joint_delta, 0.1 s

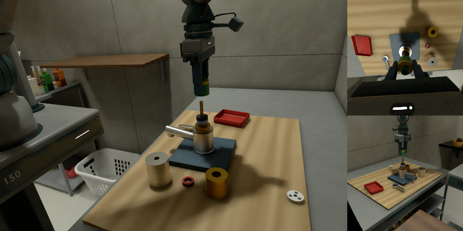R joints -24 28 11 100 -6 52 37, 489 276 223, 0 0 -100, 2 -100 0, 39. Torso joints 585. Base. Camera 681 -249 392, -43 81 -40, 90 43 -10

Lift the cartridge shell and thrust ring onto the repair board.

R488523500444498534508494 B500500500
